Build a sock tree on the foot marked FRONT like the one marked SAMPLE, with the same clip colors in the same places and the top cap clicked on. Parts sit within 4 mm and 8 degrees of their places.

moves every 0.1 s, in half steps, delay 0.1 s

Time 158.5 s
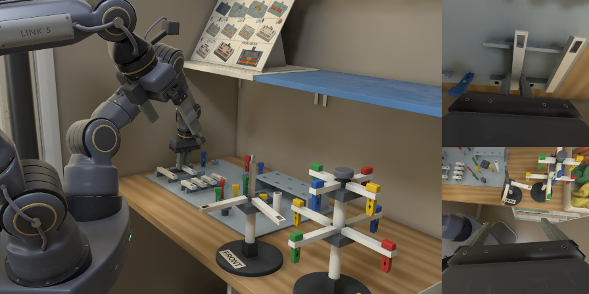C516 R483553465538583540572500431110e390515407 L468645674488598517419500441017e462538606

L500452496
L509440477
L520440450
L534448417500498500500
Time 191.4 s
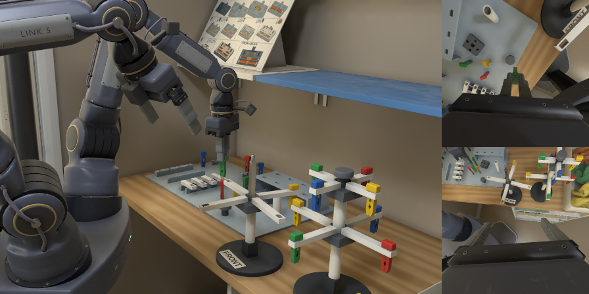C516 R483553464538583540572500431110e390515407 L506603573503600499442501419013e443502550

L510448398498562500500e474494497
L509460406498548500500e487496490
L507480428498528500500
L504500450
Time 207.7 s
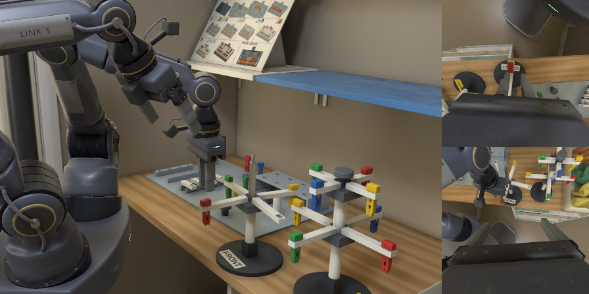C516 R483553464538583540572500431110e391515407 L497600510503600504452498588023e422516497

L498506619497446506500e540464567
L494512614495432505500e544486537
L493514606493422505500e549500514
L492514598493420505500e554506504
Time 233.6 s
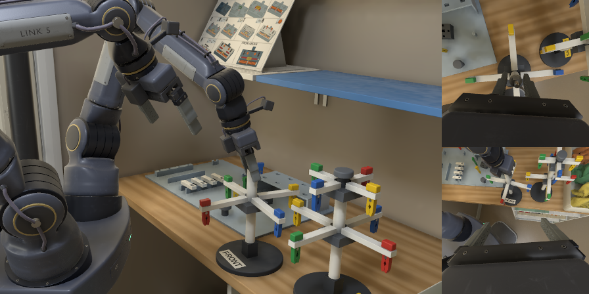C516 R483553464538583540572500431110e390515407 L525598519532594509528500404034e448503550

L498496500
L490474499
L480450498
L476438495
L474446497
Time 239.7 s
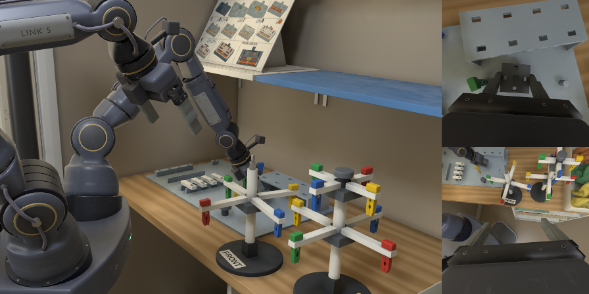C516 R483553465538583540572500431110e390515407 L536638603548586518535500406060e467519578

L474398414500496502500
L475400408500496502500e422442442
L477404405500496500500e419452454
L477408405500496500500e421464468
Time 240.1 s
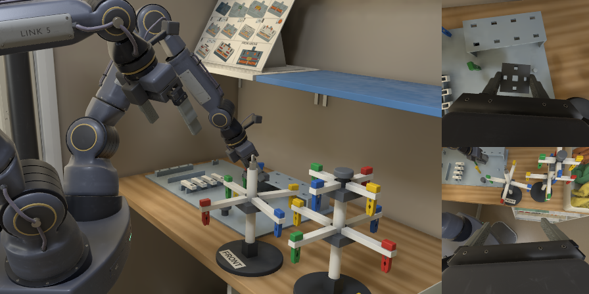C516 R483553464538583540572500431110e390515407 L532620587547586519537500407060e455509568

L480410401500494500500e425472483
L480410397
L482412395500496500500
L487414392500496500500
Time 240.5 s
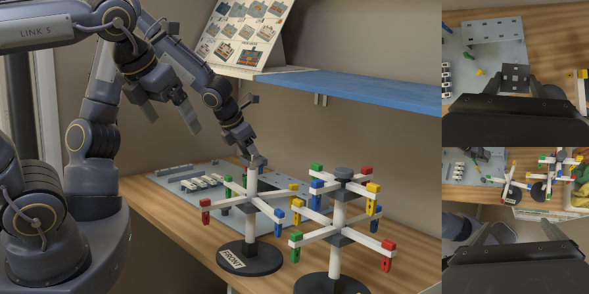C516 R483553464538583540572500431110e390515407 L528601567546586520540500408060e439503564

L489420392500494500500
L489422386500494500500
L492428384
L493440386500498500500
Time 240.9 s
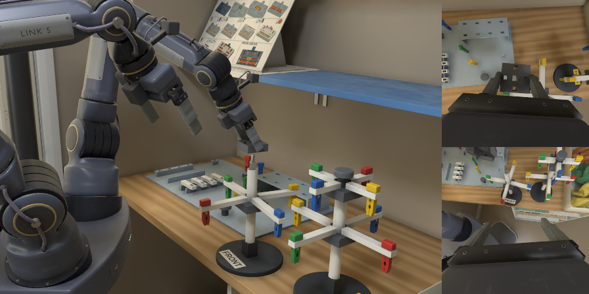C516 R483553464538583540572500431110e390515407 L525582541545586522544500410060e434501560

L494456397
L496480419
L495498443
L495510471
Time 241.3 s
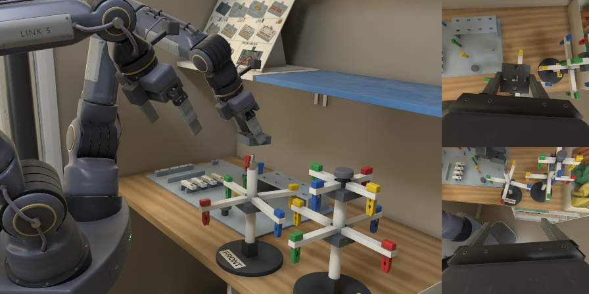C516 R483553464538583540572500431110e390515407 L525575522545586523545501410060e437501552

L495512491
hold
hold
hold
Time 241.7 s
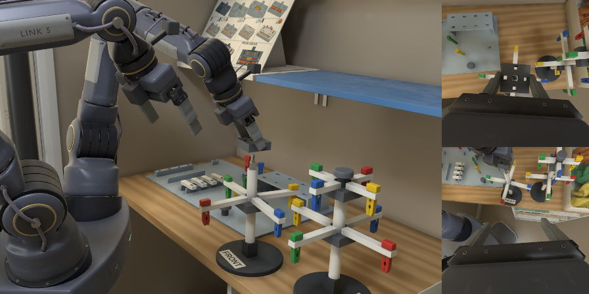C516 R483553464538583540572500431110e390515407 L524577518545586523544500410060e438501550

hold
hold
L498498504
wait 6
L498502504
L498506504498500500500
L500508504
L500510502
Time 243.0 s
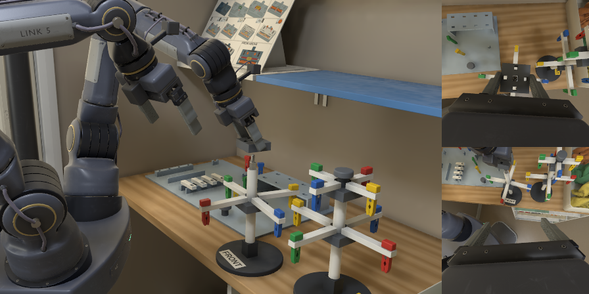C516 R483553464538583540572500431110e390515407 L524577519545586522544500410060e438501550

L498510502
L498510502
L498510504
L498512504
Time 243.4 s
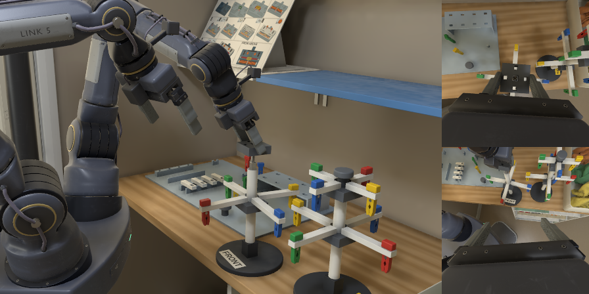C516 R483553464538583540572500431110e390515407 L524580518545587522544500410060e439501549

L498510502
L498510502
L498510502
L498510504
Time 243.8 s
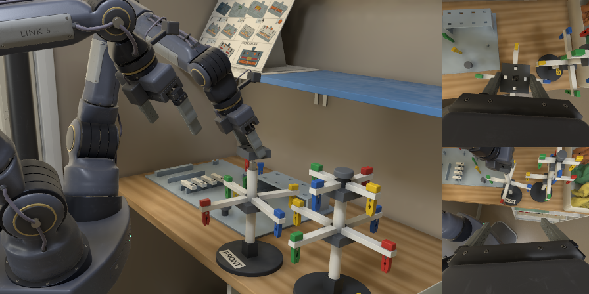C516 R483553464538583540572500431110e390515407 L524582518545587522544500410060e439501548

L498510504
L498510502
L498510502
L498508502
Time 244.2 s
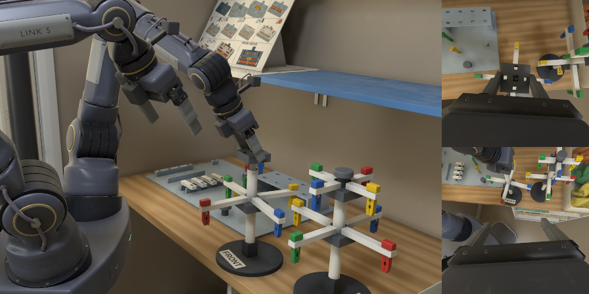C516 R483553464538583540572500431110e390515407 L524585519545587522544500410060e440501548

L498508502
L496510502
L496508502
L498504502
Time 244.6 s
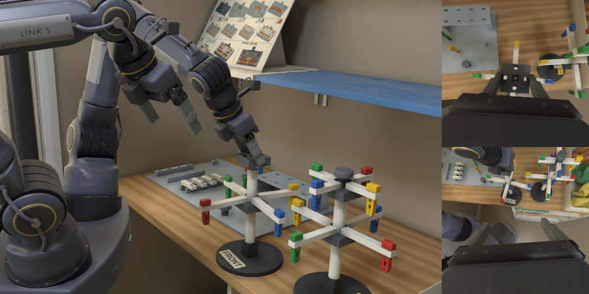C516 R483553464538583540572500431110e390515407 L524587518545586522544500410060e441501547

hold
hold
hold
L498508504
L498516504500500500510
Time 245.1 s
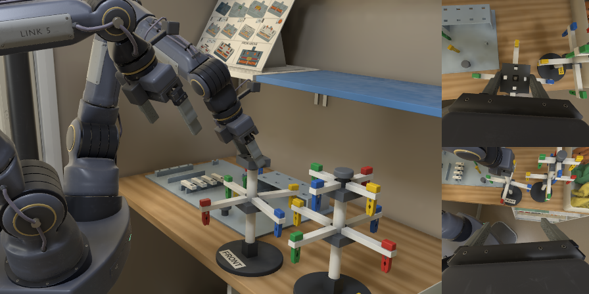C516 R483553464538583540572500431110e390515407 L524587518545587522544500410060e441501547

L498514504
L498504502
hold
hold
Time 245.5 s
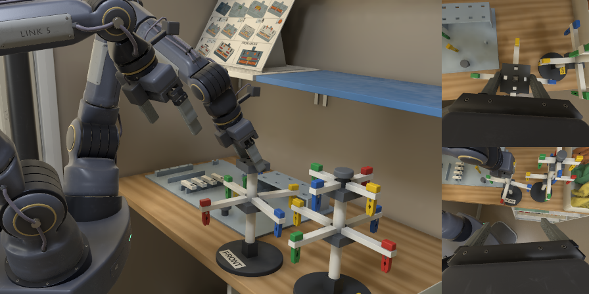C516 R483553464538583540572500431110e390515407 L524590519545587522544500410069e442502546

hold
L496496502
L484474496
L473452491
L468448498
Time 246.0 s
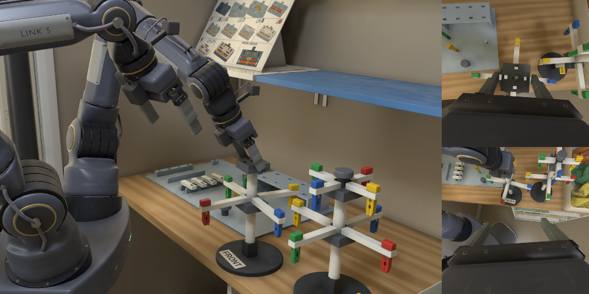C516 R483553464538583540572500431110e390515407 L523586518545587522544500410070e439501548

L468458516500498500500
L468480551500494500500
L468500585498488502500
L469524611498476504500
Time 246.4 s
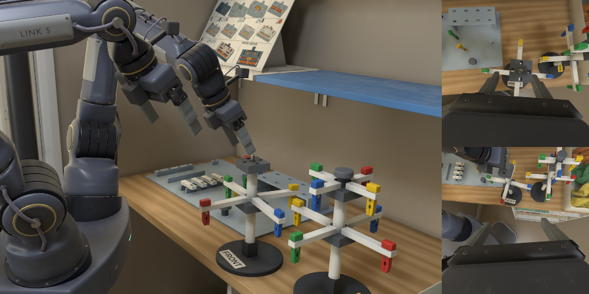C516 R483553464538583540572500431110e390515407 L517580521545586523546500411070e434500555

L471538625495464505492
L475548626495452507500
L475552626493444507482
L475552624493440507500
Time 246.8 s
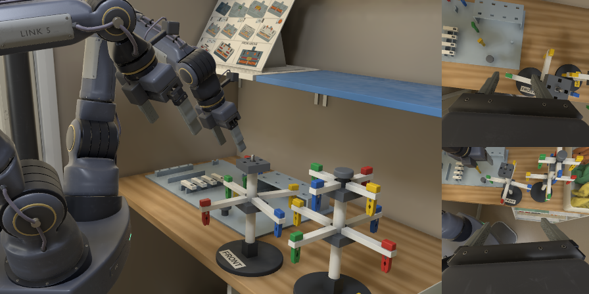C516 R483553464538583540572500431110e390515407 L511588548533589531569499428069e430501565

L475552622491440507481
L478554620491440507500
L478552616491440505491e534502484
L478552616490440503500e544504483
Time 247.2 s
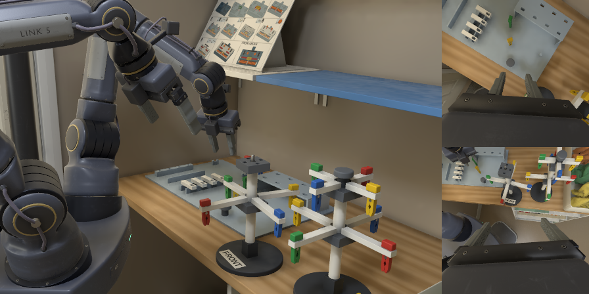C516 R483553464538583540572500431110e390515407 L507598570516592535591499459042e433502566

L478554616490440501497
L478554616490442501500
L479554612490442501500
L480554614490442499500
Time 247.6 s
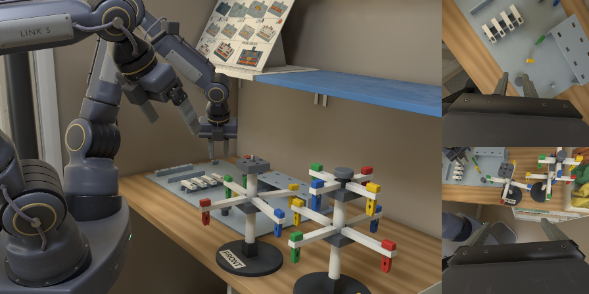C516 R483553464538583540572500431110e390515407 L502609594500595531600500501030e444503563

L481554612490442497500
L481554612491446495500
L478556614493450495500
L480552604495464495500
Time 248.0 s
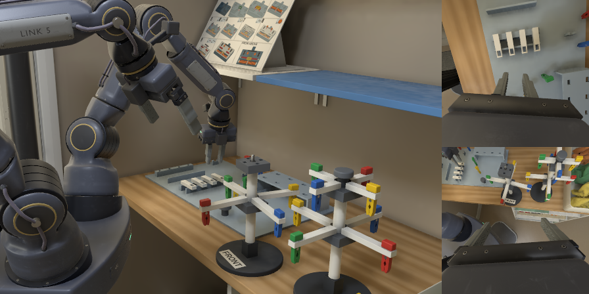C516 R483553464538583540572500431110e390515407 L499621618490597522591500542030e459511569

L479548592496476498500
L482540570498488498500
L486530549
L493518525
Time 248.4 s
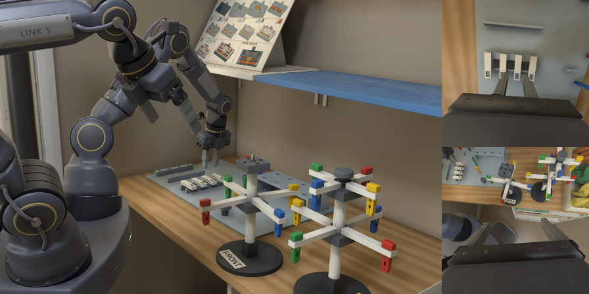C516 R483553465538583540572500431110e390515407 L495631637487598516581501559030e468521580

L495510511
hold
hold
hold
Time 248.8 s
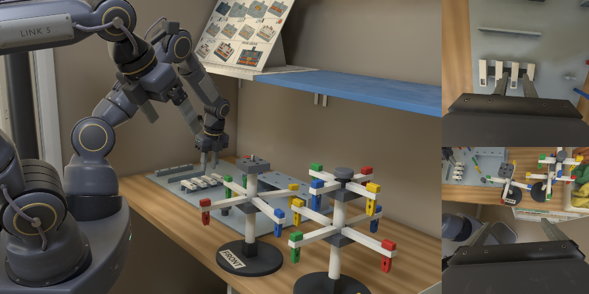C516 R483553464538583540572500431110e390515407 L494634640488598517581500559030e469523583

hold
hold
L498500498
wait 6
L498516500
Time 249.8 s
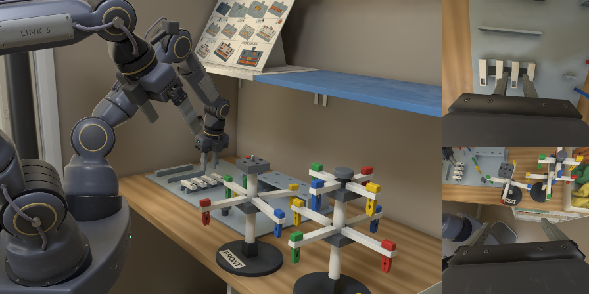C516 R483553464538583540572500431110e390515407 L494634640488598517581500559030e469523583

L498534500500498500500
L498544500
L498540502
L498532502
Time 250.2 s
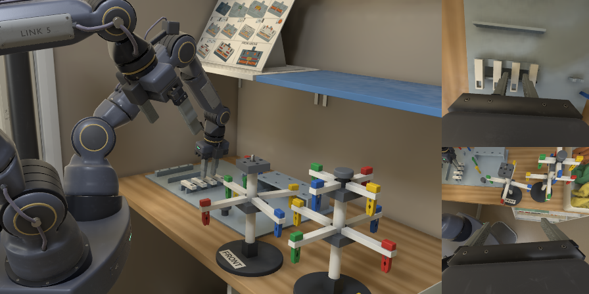C516 R483553464538583540572500431110e390515407 L494641640488598517580500560030e472526584

L498524500500500500479
L498514500
L498504500
hold
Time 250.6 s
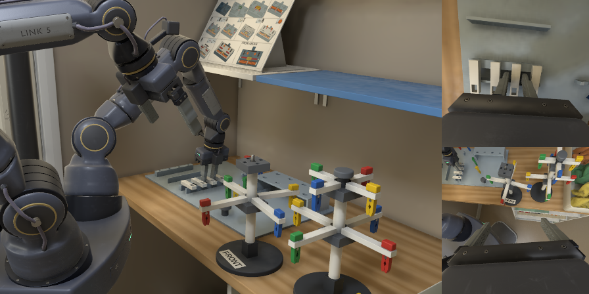C516 R483553464538583540572500431110e390515407 L494645640487598516580500560021e474530586

hold
hold
L498496500
L498476500
L498454496
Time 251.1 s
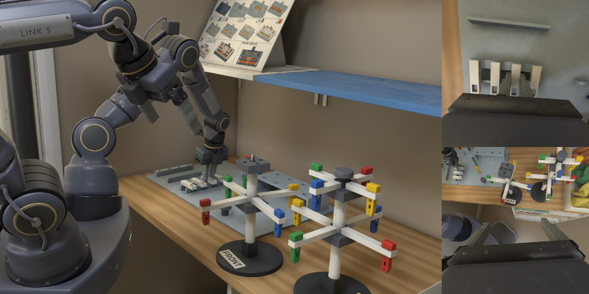C516 R483553464538583540572500431110e390515407 L494645640487598517580500559017e474529585

L503440478
L509434457
L515426427
L518422403
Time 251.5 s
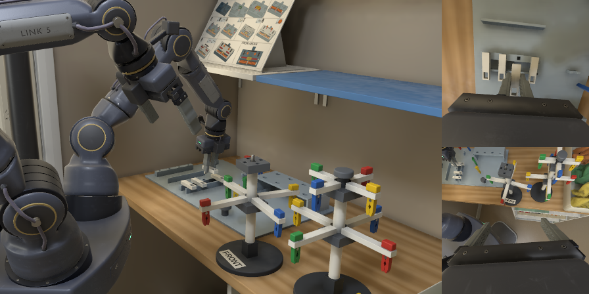C516 R483553465538583540572500431110e390515407 L495632634488598517580500559017e469522580

L519424391500502500500
L521426388
L522430386500504500500e445460455
L524432384500504502500e446468463
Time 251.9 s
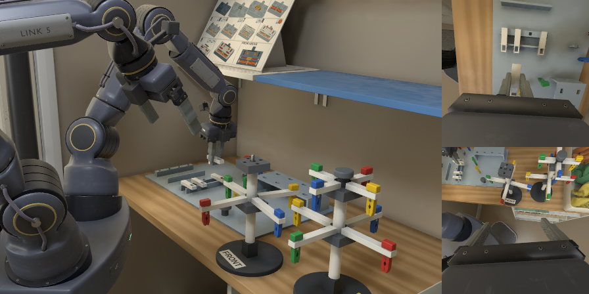C516 R483553464538583540572500431110e390515407 L501614608489598517582499558017e456508565

L526434384500506502500e455476469
L530432381500506500500
L530436385498506500500
L530438383498506500500
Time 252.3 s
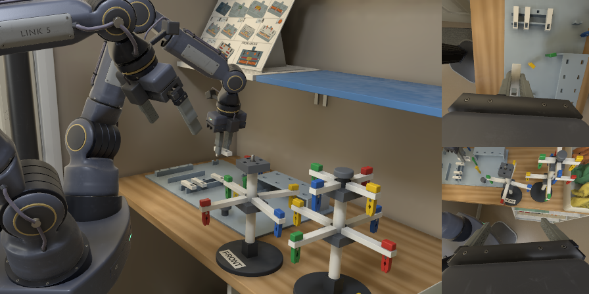C516 R483553464538583540572500431110e390515407 L506602586489598518584499555017e448504560

L530440385498506500500
L530440383500508500500
L534440381500508500500
L534444381498506500500
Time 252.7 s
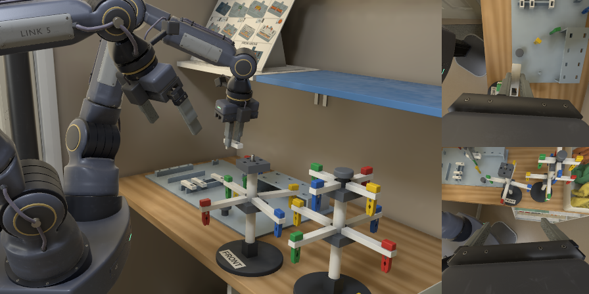C516 R483553464538583540572500431110e390515407 L514588559490598519587499550017e446503551

L535448379498506500500
L537450379500506500500
L537454379500506500500
L537460379498504500500
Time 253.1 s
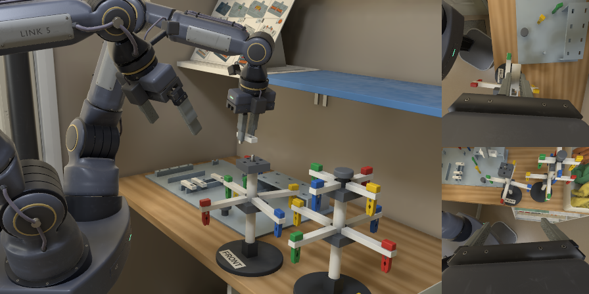C516 R483553464538583540572500431110e390515407 L521578536491598519588499547017e450504542

L534476385
L529492395500502500500
L517512423
L508526453
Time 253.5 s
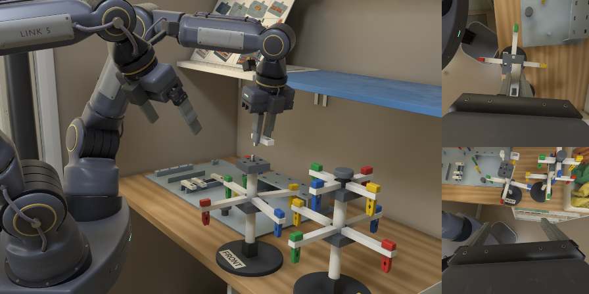C516 R483553464538583540572500431110e390515407 L528575511491598519589500545017e460512526

L500526482498500500500
L497518496
L498508502
hold
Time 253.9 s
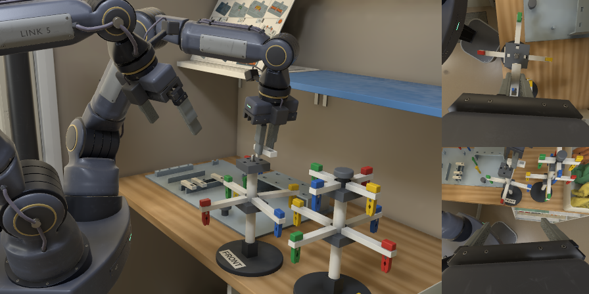C516 R483553464538583540572500431110e390515407 L529579508491598519589500545017e460513524

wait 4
L498498504
L495498505
hold
L498500504
